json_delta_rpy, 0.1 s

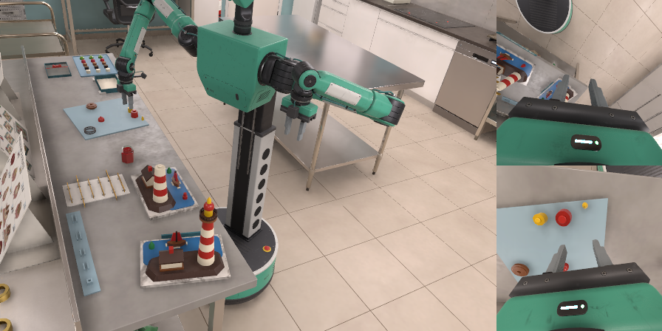R 212 -565 104, 1 1 -100, 17 99 1, 52. L 306 450 411, 0 -2 -100, 1 100 -2, 40. Base. Camera 1384 1017 1085, -68 -47 -56, -62 78 10

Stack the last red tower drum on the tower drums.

{"right": {"position": {"x": -13.8, "y": -5.6, "z": -3.0}}}
